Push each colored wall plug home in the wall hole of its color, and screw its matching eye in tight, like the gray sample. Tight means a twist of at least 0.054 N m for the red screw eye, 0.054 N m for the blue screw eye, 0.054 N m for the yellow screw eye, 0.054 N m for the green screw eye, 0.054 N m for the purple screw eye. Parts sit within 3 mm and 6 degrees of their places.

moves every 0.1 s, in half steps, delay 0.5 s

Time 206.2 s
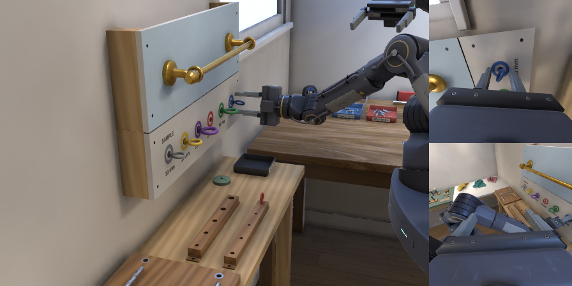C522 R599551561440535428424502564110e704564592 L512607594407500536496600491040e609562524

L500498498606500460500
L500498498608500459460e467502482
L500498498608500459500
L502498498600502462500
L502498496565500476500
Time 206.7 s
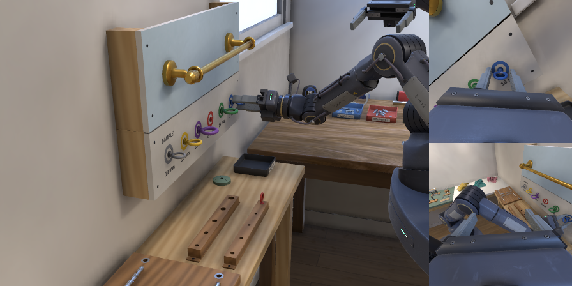C522 R599551561440535428424502564110e704564592 L512607594407500536529558576040e600561519

L502498498525500490500
hold
hold
hold
hold
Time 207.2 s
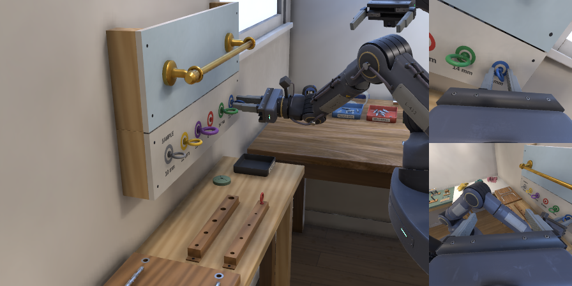C522 R599551561440535428424502564110e704564592 L512607594407500536533461586021e590561514

L500498498457500517500e521498513
L500500498414500533500
L500500498394500540500
L500498498394500540500
L500500498394500540500e537500522
L500500498394500540500
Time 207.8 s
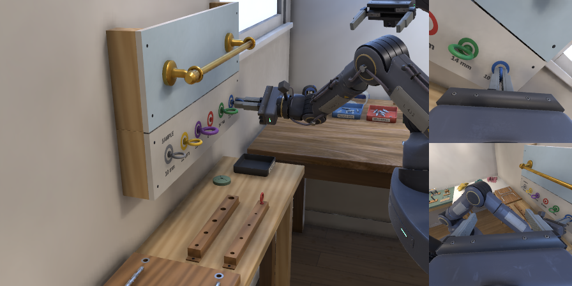C522 R599551561440535428424502564110e704564592 L512607594407500536533461586005e591561514

L500500498392500541500
L500500500394500540500e535506520
L500500500394500540500
L500500500392500541500
L500500500394500540500e535510520
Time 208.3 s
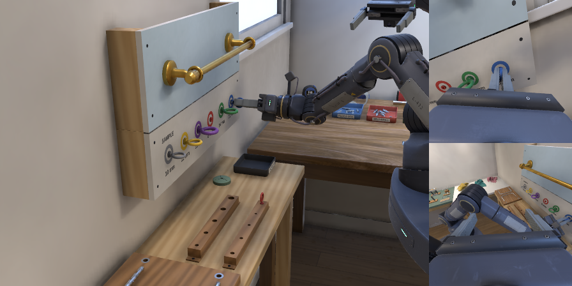C522 R599551561440535428424502564110e704564592 L512607594407500536531551580005e598560518

L500500500394500540500
L500500500396500540500
L500500498394500540500
L500500500392500541500e533518518
L500500500394500540500
